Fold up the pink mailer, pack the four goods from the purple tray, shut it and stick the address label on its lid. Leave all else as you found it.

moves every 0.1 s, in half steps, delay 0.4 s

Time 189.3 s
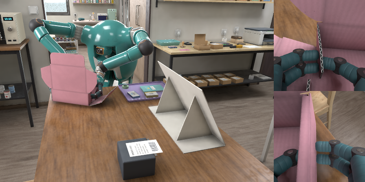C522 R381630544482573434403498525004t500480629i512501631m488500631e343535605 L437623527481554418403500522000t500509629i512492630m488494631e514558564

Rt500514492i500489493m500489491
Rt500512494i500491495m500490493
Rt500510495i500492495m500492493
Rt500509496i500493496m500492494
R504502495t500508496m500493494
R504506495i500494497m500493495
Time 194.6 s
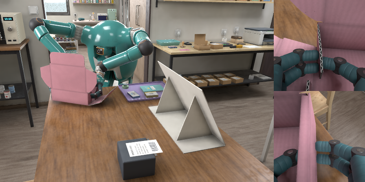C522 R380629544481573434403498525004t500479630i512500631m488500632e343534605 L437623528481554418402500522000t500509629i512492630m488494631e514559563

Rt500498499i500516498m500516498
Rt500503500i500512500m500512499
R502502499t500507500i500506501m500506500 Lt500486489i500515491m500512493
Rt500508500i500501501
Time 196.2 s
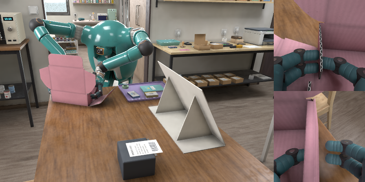C522 R381629544482573434403499525018t500482630i512517631m488516631e343535605 L437624528481554418403500523000t500508629i512493631m488494631e514559563

R498526501t500503499
hold
hold
hold
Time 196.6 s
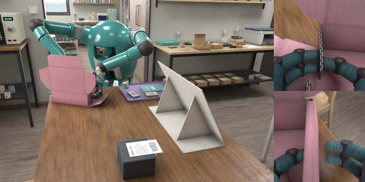C522 R381630544484574435403500524018t500482630i512517631m488516631e343535605 L437624528481554418403500522000t500508629i512493631m488494631e514559563

R495528503
R495532503
R494536501
R492538503
R492538503
hold
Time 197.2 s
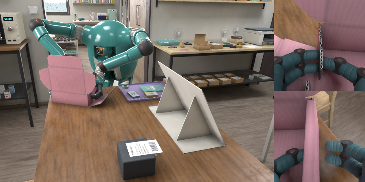C522 R381630544485575436403500524018t500482630i512517631m488516631e342535606 L437624528481554418403500522000t500508629i512493631m488494631e514559563

hold
R491530501 L494500501502502499500
R491524501 L495502503506502499500
R491518501t500503498 L495502503509502499500
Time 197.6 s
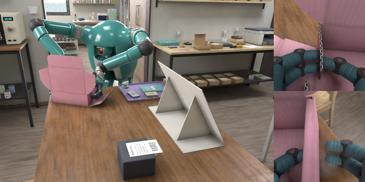C522 R381631544485576436403501523018t500482630i512517631m488516631e342535606 L437624528481554418403500522000t500508629i512493631m488494631e514559563

R494514501 L495502503509504499500
R494514501t500503498
hold
hold
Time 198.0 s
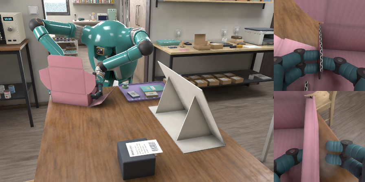C522 R381631544485576437403501524018t500482630i512517631m488516631e342535606 L437624528482556419402500522000t500508629i512493631m488494631e514559563

L494504506
L494508506
hold
L496506505502502499500
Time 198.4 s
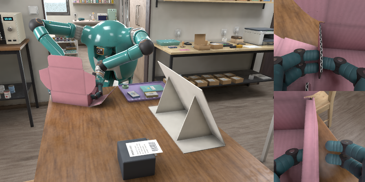C522 R381630544483575436403499524018t500482630i512517631m488516631e342535606 L437624528481559422403500523000t500509629i512493631m488494631e515558563

Rt500504498 L496506505
hold
Rt500504497
hold
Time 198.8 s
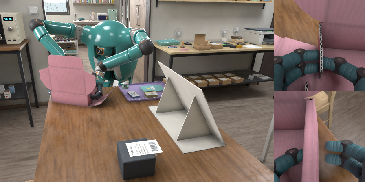C522 R381630544483575436403499524018t500482630i512517631m488516631e342535606 L437625528481559421403499523000t500509629i512493631m488494631e515558563

Rt500502499i500495500m500496500
Rt500501500m500495500
Ri500495500m500495500
Rt500501500i500495500m500495500
Ri500495500m500495500
Rt500501499i500495500m500495500 Li500514491m500512491
Ri500494500m500495500
Rt500503498i500499499m500499499
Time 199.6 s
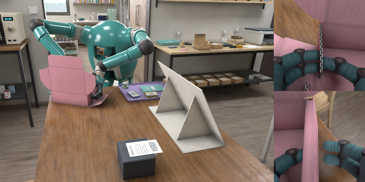C522 R381630544483575436403499525015t500481630i512513631m488512631e342535606 L437625528482559421403500522000t500509629i512493631m488494631e515558563

Rt500507497i500498498m500498498
Rt500510495i500497496m500496496
Rt500512494i500494496m500494496
Ri500495497m500495497
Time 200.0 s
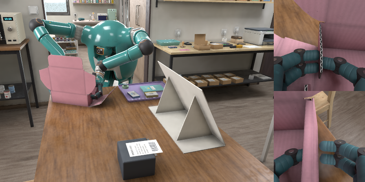C522 R381630544483575436403499525010t500481630i512507631m488507631e342535605 L437625528482559421403500522000t500509629i512493631m488494631e515558563

Rt500513494i500494498m500494498
hold
Ri500494497m500494497
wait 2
L499502498500500500500
hold
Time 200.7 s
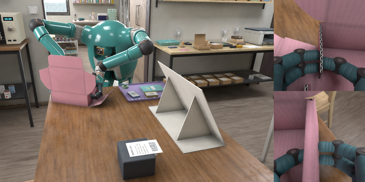C522 R381630544484575435403500524005t500483630i512505629m488505629e342535606 L437625528482559421403500522000t500509629i512493631m488494631e515558563

hold
hold
L499500498500500500500
hold
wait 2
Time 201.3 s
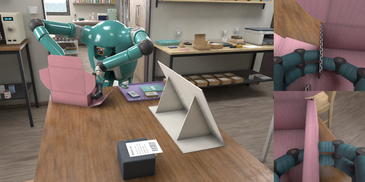C522 R381630544483575436403499524005t500483630i512505629m488505629e342535606 L437625527482559421402500522000t500508629i512494630m488494631e515558563

hold
Lt500493495i500507496m500507496
Lt500500499i500501500m500501500
Lt500502500i500499500m500499500
L500502500t500503500i500497500m500497500
Lt500503500i500496500m500496500
Lt500508501i500491500m500490500
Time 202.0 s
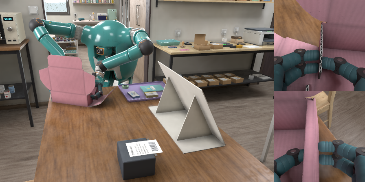C522 R381630544483575436403499525005t500483630i512505629m488505629e342535606 L437625527482559421402500522000t500509629i512494630m488494631e515558563

Lt500515500i500484500m500484500
Lt500516500i500482500m500482500
hold
hold
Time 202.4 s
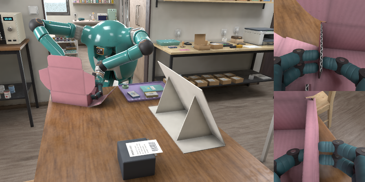C522 R381630544483575436403499525005t500483630i512505629m488505629e342535606 L437624527482559421402500522004t500512629i512491631m488491631e515558563

hold
Lt500501500
hold
hold
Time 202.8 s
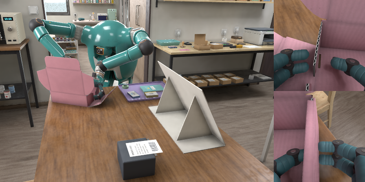C522 R381630544483575436403499525005t500483630i512505629m488505629e342535606 L437625527482559421402500522036t500528630i512474631m488474631e515558563

L497494499506502499500
L495482503514506496500
L495464508526504493500
L498444515540502489500
